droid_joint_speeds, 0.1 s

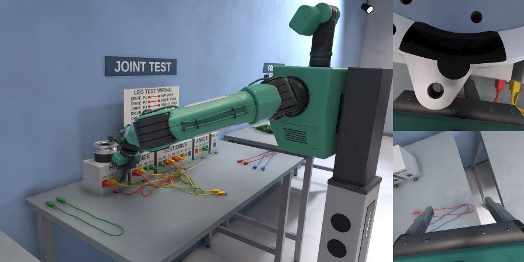R joints 113 83 -107 110 -96 75 -153, 555 -499 293, 38 0 -93, 0 -100 0, 110. L joints 59 68 -77 97 62 -60 43, 615 472 58, 36 6 -93, 14 -99 -1, 22. Torso joints 691. Camera -418 1121 537, 67 -71 -22, -72 -70 4

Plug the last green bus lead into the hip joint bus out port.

[0.00, 0.00, 0.00, 0.01, 0.00, 0.00, 0.00, 0.00, 0.02, 0.04, 0.02, 0.06, 0.02, -0.04, 0.00, 0.74, 0.001]
